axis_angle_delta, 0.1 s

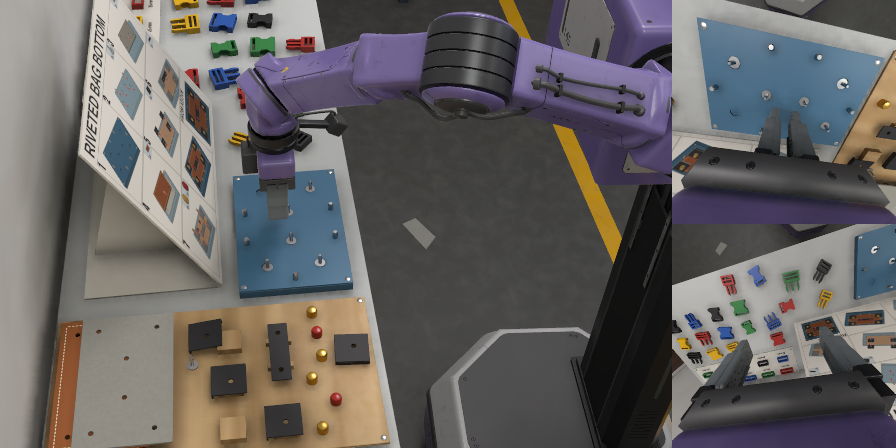R 597 -267 1104, 0 0 -100, 0 100 0, 94. L 548 72 911, 0 0 -100, -7 100 0, 15. Base. Camera 510 1043 1848, -3 -70 -71, -100 4 1

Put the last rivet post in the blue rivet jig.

right position: 0.0 0.1 0.0; rotation: -0.85 0.53 0.02 0.1
left position: 2.8 5.9 0.4; rotation: 0.04 0.99 0.13 0.1
base: 0.0 0.0 0.0
